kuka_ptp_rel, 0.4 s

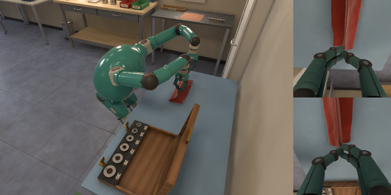R joints 140 58 -86 101 113 -89 74, 489 -74 128, -1 1 -100, 100 -3 -1, 0, tips 0 -7 146, 12 5 146, -12 1 145. L joints 133 77 -82 106 -70 94 -122, 495 206 128, 0 -1 -100, -100 2 0, 0, tips 0 5 145, 12 -3 146, -12 -4 146. Torso joints 322. Base. Camera 651 -1062 931, -29 68 -67, 92 39 0

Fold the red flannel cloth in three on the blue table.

R: PTP_REL {A1 -4.30, A2 -4.75, A3 -3.51, A4 -11.74, A5 -3.65, A6 3.02, A7 -8.75}
L: PTP_REL {A1 -3.56, A2 -6.80, A3 -3.98, A4 -12.05, A5 -4.04, A6 -4.45, A7 -7.16}
SET_torso({t1 -0.9})
